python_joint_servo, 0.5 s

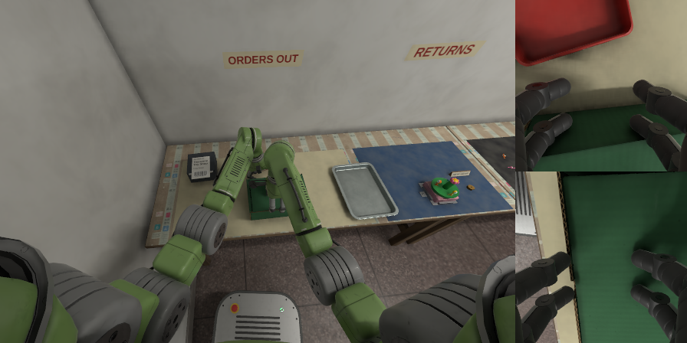R joints -21 -15 68 55 54 -140 67, 463 -51 889, -2 -1 -100, 99 14 -3, 53, tips 18 -34 146, 18 35 147, -18 36 147, -18 -35 147. L joints -18 12 49 36 157 102 -97, 605 -9 862, 16 -20 -97, 10 -97 22, 55, tips 19 35 147, 18 -35 147, -18 -36 147, -18 36 147. Torso joints 733. Base. Camera 107 2 1570, 59 2 -81, 3 -100 0
right.servo_j([-0.367, -0.259, 1.182, 0.956, 0.943, -2.446, 1.170])
right.gripper.move(0.053)
right.move_thumb(0.018, -0.034, 0.146)
right.move_index(0.018, 0.035, 0.147)
right.move_middle(-0.018, 0.036, 0.147)
right.move_ring(-0.018, -0.035, 0.147)
left.servo_j([-0.312, 0.213, 0.854, 0.626, 2.736, 1.775, -1.687])
left.gripper.move(0.055)
left.move_thumb(0.019, 0.035, 0.147)
left.move_index(0.018, -0.035, 0.147)
left.move_middle(-0.018, -0.036, 0.147)
left.move_ring(-0.018, 0.036, 0.147)
torso.move(0.733)
base.move(0.000, 0.000, 0.000)

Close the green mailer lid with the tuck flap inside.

right.servo_j([-0.368, -0.269, 1.222, 0.933, 0.971, -2.481, 1.197])
right.gripper.move(0.055)
right.move_thumb(0.018, -0.035, 0.146)
right.move_index(0.018, 0.036, 0.147)
right.move_middle(-0.018, 0.034, 0.147)
right.move_ring(-0.018, -0.036, 0.147)
left.servo_j([-0.309, 0.173, 0.938, 0.667, 2.682, 1.856, -1.676])
left.gripper.move(0.047)
left.move_thumb(0.019, 0.030, 0.147)
left.move_index(0.018, -0.029, 0.147)
left.move_middle(-0.018, -0.030, 0.147)
left.move_ring(-0.018, 0.030, 0.147)
